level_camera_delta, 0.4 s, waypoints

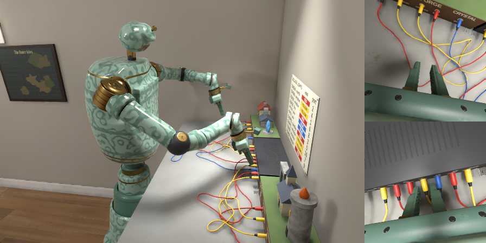R 286 577 966, 42 90 -9, -20 0 -98, 21. L 216 482 1369, 32 95 -4, -12 0 -99, 21. Base. Camera 641, -2 36 93, 100 5 0

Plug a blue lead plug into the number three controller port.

R447460427501500503503 L444543506498441510500
